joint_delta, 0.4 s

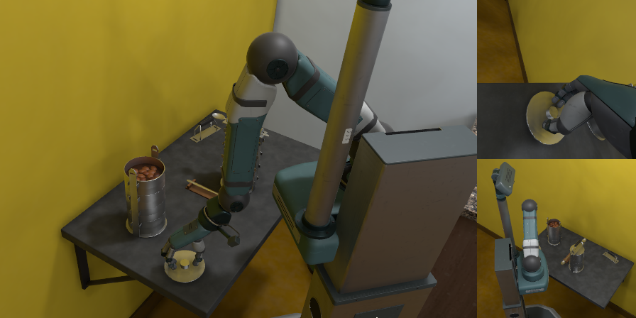R joints -84 45 134 -36 0, 89 424 23, 0 0 -100, 11 99 0, 40, tips 14 19 125, 21 74 126, 4 74 125. Torso joints 690. Base. Camera -683 583 964, 75 -27 -60, -27 -96 9

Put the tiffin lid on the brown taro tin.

R501500500500499488t501506500i500493500m500495500 B500500500
